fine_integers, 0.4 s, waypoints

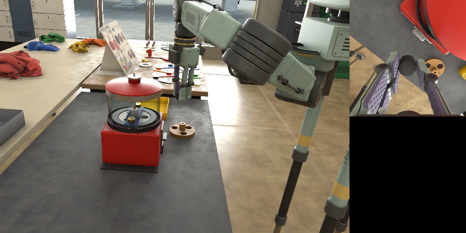R 563 -74 241, 0 0 -100, 68 -73 0, 28. Base. Camera 568 794 554, 1 -91 -42, -100 -4 6
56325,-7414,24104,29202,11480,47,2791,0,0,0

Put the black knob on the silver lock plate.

62019,-7665,32700,24613,19477,-47,0,-4,-4,0
